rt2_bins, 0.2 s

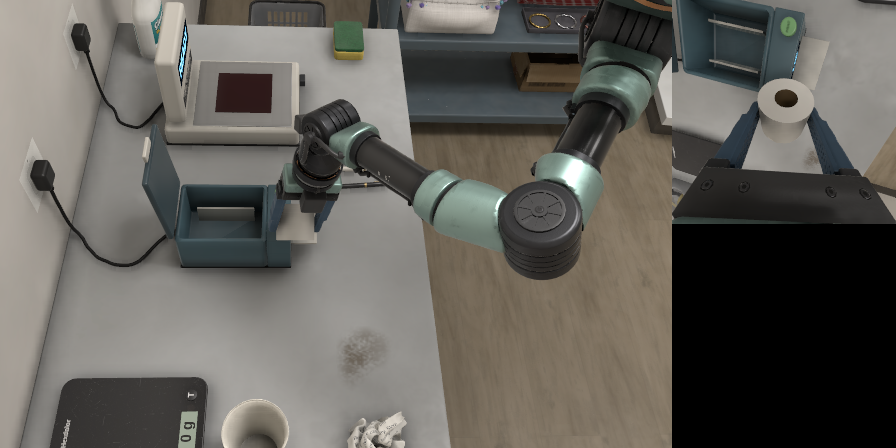R 373 -259 138, 10 -17 -98, -78 61 -18, 59. Camera 792 158 1008, -44 -35 -83, -68 73 5

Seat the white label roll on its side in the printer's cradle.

0 141 93 129 155 101 126 99
